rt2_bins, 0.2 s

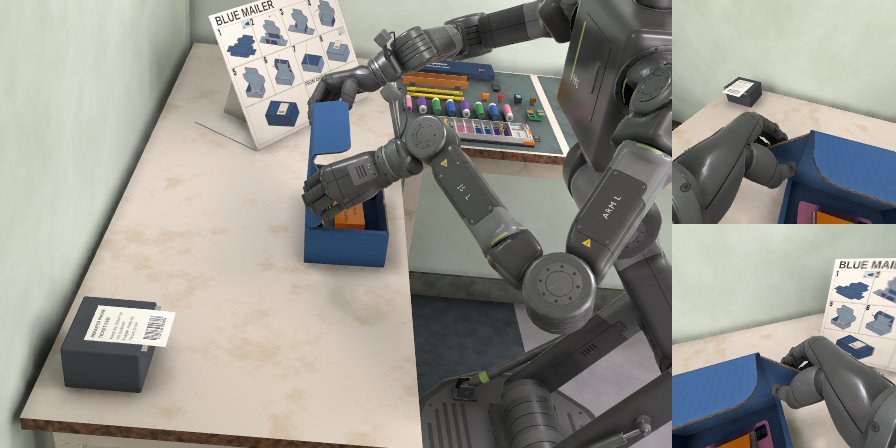R 510 -132 980, 36 53 -77, 83 -56 0, 18, tips 15 31 125, 21 64 126, 4 64 125, -13 61 121, -28 62 109. L 509 129 980, 35 -54 -76, -83 -55 0, 20, tips 15 -29 124, 21 -64 126, 5 -64 125, -13 -61 121, -28 -63 110. Base. Camera 550 1309 1694, -5 -83 -55, -100 0 9

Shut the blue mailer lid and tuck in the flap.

0 128 128 128 128 128 128 157 128 125 128 128 131 128 128 130 128 128 132 128 128 132 128 128 128 128 128 128 128 157 128 130 128 128 126 128 128 125 128 128 124 128 128 127 128 128 128 128
